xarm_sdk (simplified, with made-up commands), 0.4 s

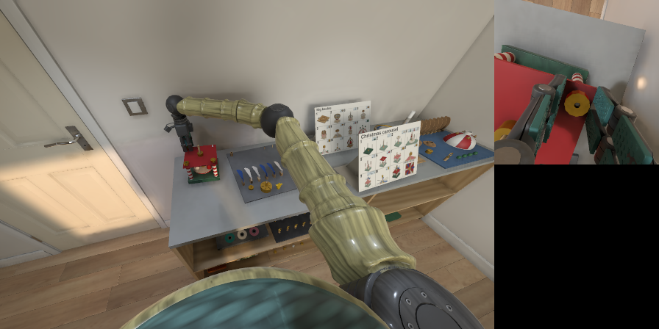R 935 16 948, 0 1 -100, 99 -16 0, 35. Base. Head -21 42. Camera 128 -30 1487, 69 -26 -68, -35 -94 0
arm.set_servo_cartesian([934.7, 15.8, 948.2, -179.7, -0.3, 80.5])
arm.set_gripper_position(269)
base.move(0.0, 0.0, 0.0)
head.move(-20.6, 42.5)

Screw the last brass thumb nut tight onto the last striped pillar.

arm.set_servo_cartesian([935.0, 15.9, 954.6, -179.7, -0.3, 80.6])
arm.set_gripper_position(271)
